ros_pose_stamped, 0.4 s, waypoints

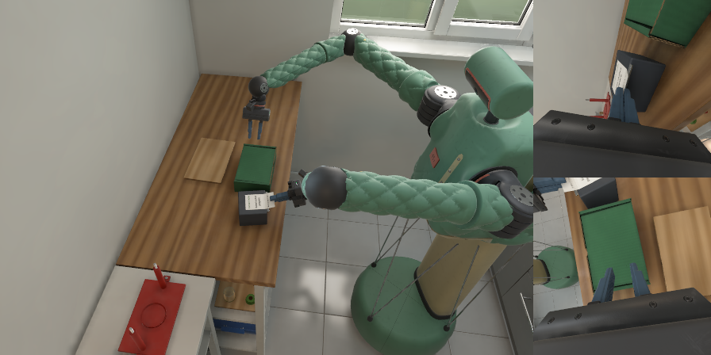R 756 -418 155, 15 48 -86, 97 -24 3, 28. L 707 -119 85, 97 -2 -26, -26 1 -97, 0. Base. Camera 836 855 1274, -7 -67 -73, -99 10 0
right_pose: {position: {x: 0.7557, y: -0.4184, z: 0.1548}, orientation: {x: -0.757, y: -0.599, z: -0.214, w: 0.149}}
right_gripper: {position: 0.0285}
left_pose: {position: {x: 0.7067, y: -0.1195, z: 0.0845}, orientation: {x: -0.553, y: 0.569, z: -0.434, w: 0.425}}
left_gripper: {position: 0.0001}
base: {forward: 0.0000, left: 0.0000, turn_left: 0.000}

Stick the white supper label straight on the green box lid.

right_pose: {position: {x: 0.7562, y: -0.4179, z: 0.1544}, orientation: {x: -0.757, y: -0.599, z: -0.214, w: 0.149}}
left_pose: {position: {x: 0.6967, y: -0.1185, z: 0.1145}, orientation: {x: -0.553, y: 0.568, z: -0.436, w: 0.426}}
base: {forward: 0.0000, left: 0.0000, turn_left: -0.001}
